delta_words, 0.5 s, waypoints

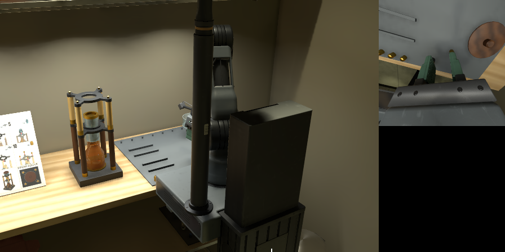R 28 755 1576, -19 97 13, 56 0 83, 32. Base. Camera 880, 1 41 91, 100 -2 0

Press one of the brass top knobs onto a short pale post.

R right 27 down 68 away 8 tipaway 1 ccw 3 tipleft 1 B500500500
